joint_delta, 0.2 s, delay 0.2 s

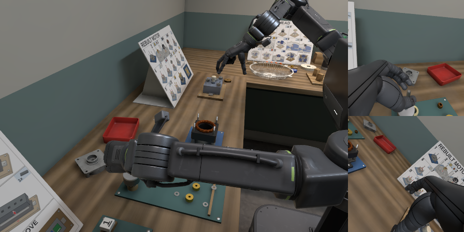R joints 131 47 -115 129 80 -65 74, 453 -118 172, 0 0 -100, 98 18 0, 81, tips 13 -11 103, 20 88 105, 6 90 105, -8 34 56, -18 33 50. L joints 91 62 -94 58 136 -49 1, 647 395 123, 9 -70 -71, -99 -13 0, 19, tips 13 -24 104, 20 -55 105, 5 -55 105, -8 -34 56, -17 -33 50. Torso joints 640. Base. Camera 433 777 482, 23 -83 -51, -96 -28 2

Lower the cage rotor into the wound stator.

Ri500501500m500500500r500500500l500500499 L479497507496507510485501t500500500i500501500r500500500l500500500 B500500500
